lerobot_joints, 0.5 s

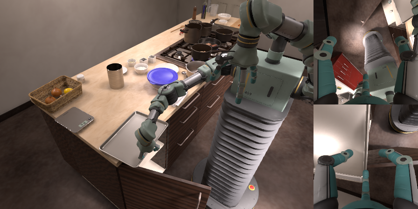R joints 71 31 -72 53 115 -135 1, 563 -368 966, -28 -24 -93, 31 90 -32, 70, tips 0 -43 147, 38 22 147, -37 21 147. L joints 141 -7 -110 44 -93 143 -94, 452 -42 1469, 0 0 -100, 0 -100 0, 142, tips 0 82 147, 71 -41 147, -71 -41 147. Torso joints 490. Camera 1083 105 1876, -61 -47 -64, -61 79 0
{"right_j1.pos": 70.7, "right_j2.pos": 30.8, "right_j3.pos": -71.8, "right_j4.pos": 53.2, "right_j5.pos": 114.7, "right_j6.pos": -135.0, "right_j7.pos": 0.6, "right_grip.pos": 49, "right_thumb_x.pos": 0.0, "right_thumb_y.pos": -42.8, "right_thumb_z.pos": 146.9, "right_index_x.pos": 37.7, "right_index_y.pos": 21.7, "right_index_z.pos": 146.5, "right_middle_x.pos": -36.6, "right_middle_y.pos": 20.9, "right_middle_z.pos": 146.7, "left_j1.pos": 141.0, "left_j2.pos": -6.5, "left_j3.pos": -109.6, "left_j4.pos": 44.4, "left_j5.pos": -92.8, "left_j6.pos": 142.5, "left_j7.pos": -94.1, "left_grip.pos": 100, "left_thumb_x.pos": 0.0, "left_thumb_y.pos": 82.0, "left_thumb_z.pos": 146.6, "left_index_x.pos": 71.1, "left_index_y.pos": -41.0, "left_index_z.pos": 146.5, "left_middle_x.pos": -71.1, "left_middle_y.pos": -41.0, "left_middle_z.pos": 146.5, "t1.pos": 490.4}

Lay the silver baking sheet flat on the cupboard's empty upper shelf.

{"right_j1.pos": 80.0, "right_j2.pos": 26.3, "right_j3.pos": -108.5, "right_j4.pos": 73.6, "right_j5.pos": 130.4, "right_j6.pos": -147.5, "right_j7.pos": 0.8, "right_grip.pos": 49, "right_thumb_x.pos": 0.0, "right_thumb_y.pos": -42.8, "right_thumb_z.pos": 146.8, "right_index_x.pos": 37.4, "right_index_y.pos": 21.4, "right_index_z.pos": 146.5, "right_middle_x.pos": -37.0, "right_middle_y.pos": 21.0, "right_middle_z.pos": 146.8, "left_j1.pos": 141.0, "left_j2.pos": -6.6, "left_j3.pos": -109.6, "left_j4.pos": 44.3, "left_j5.pos": -92.8, "left_j6.pos": 142.6, "left_j7.pos": -94.2, "left_grip.pos": 100, "left_thumb_x.pos": 0.0, "left_thumb_y.pos": 82.0, "left_thumb_z.pos": 146.6, "left_index_x.pos": 71.1, "left_index_y.pos": -41.0, "left_index_z.pos": 146.5, "left_middle_x.pos": -71.1, "left_middle_y.pos": -41.0, "left_middle_z.pos": 146.5, "t1.pos": 490.3}
